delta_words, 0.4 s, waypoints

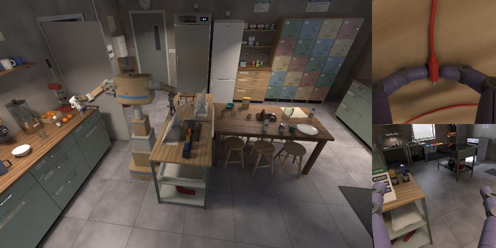R -985 884 1474, 84 7 -54, -54 13 -83, 126, tips 0 -74 146, 0 74 147. L -203 1326 2111, 11 99 -5, 49 -1 87, 14, tips 0 15 129, 0 -15 129. Base. Camera 1324, -1 58 82, 100 2 0

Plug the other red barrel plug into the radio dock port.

R right 1 away 1 L left 1 down 2 cw 1 close 7t500496501i500504501 B500500500
